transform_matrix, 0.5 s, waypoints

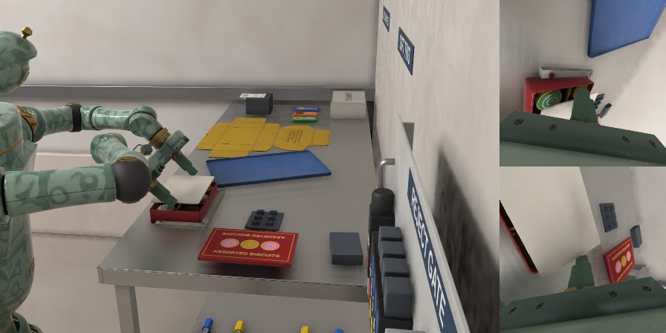R 515 65 75, 69 -14 -71, 65 -33 69, 0. L 589 273 73, 63 -32 -71, 71 -14 69, 0. Base. Camera 488 -1247 651, 17 92 -35, 98 -19 -3
right matrix: 0.329 0.649 0.686 0.515 0.935 -0.327 -0.139 0.065 0.134 0.687 -0.715 0.075; gripper: 0.000
left matrix: 0.326 0.707 0.628 0.589 0.935 -0.143 -0.324 0.273 -0.140 0.693 -0.708 0.073; gripper: 0.000
base: 0.000 0.000 0.000

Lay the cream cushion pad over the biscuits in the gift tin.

right matrix: 0.322 0.651 0.687 0.514 0.936 -0.329 -0.127 0.067 0.143 0.684 -0.716 0.069
left matrix: 0.338 0.709 0.619 0.588 0.929 -0.146 -0.340 0.269 -0.151 0.690 -0.708 0.065
